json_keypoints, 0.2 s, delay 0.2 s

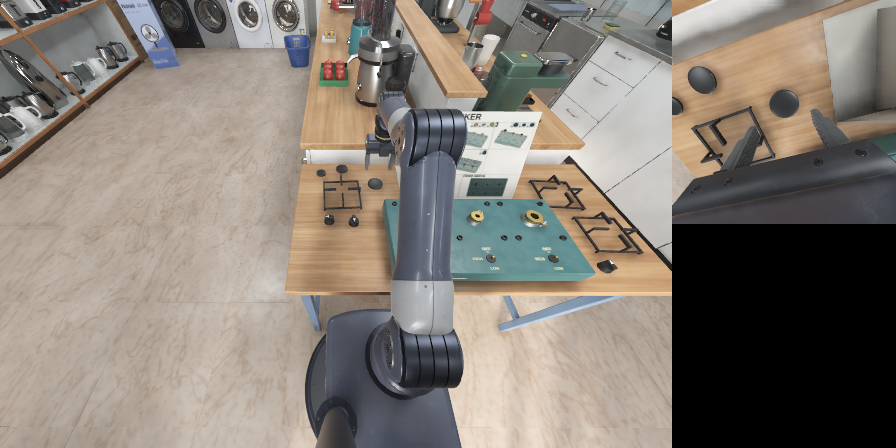R 664 -5 99, -1 0 -100, 0 -100 0, 76. Base. Head 0 55. Camera 14 153 655, 57 0 -82, 0 -100 0
{"arm": {"points": [664.7, -5.7, 219.0, 663.6, 42.6, 99.2, 663.7, -53.3, 98.9]}, "base": [0.0, 0.0, 0.000], "head": [-0.002, 0.959]}

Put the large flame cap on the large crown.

{"arm": {"points": [664.5, -5.3, 213.4, 664.3, 42.8, 93.4, 664.3, -53.1, 93.3]}, "base": [-0.1, 0.3, 0.000], "head": [-0.001, 0.957]}
